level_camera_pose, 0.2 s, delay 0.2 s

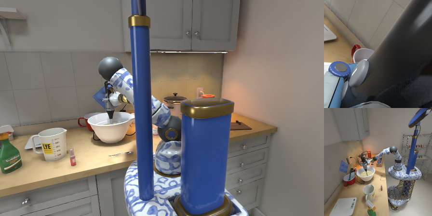R -372 232 1123, -83 14 54, 55 0 84, 4, tips 0 -3 142, 12 12 142, -6 7 137. Base. Camera 497, 0 25 97, 100 1 0
R407558531417514554555500584004t500500500i500500500m500500500 B500500500

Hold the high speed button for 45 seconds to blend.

R406558530417515554555500584000t500513494i495492498m508490493
